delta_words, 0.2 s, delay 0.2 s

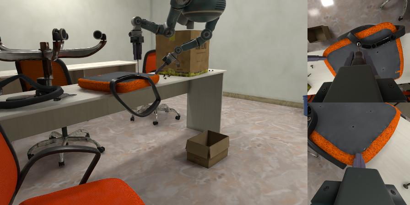R 17 243 1809, -71 71 -1, -2 0 100, 0. L -107 118 1616, 0 100 0, -76 0 -64, 30. Camera 1075, 0 25 97, 100 1 0

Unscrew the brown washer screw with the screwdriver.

R down 11 tipright 1 L left 2 up 7 near 1 ccw 6 close 30
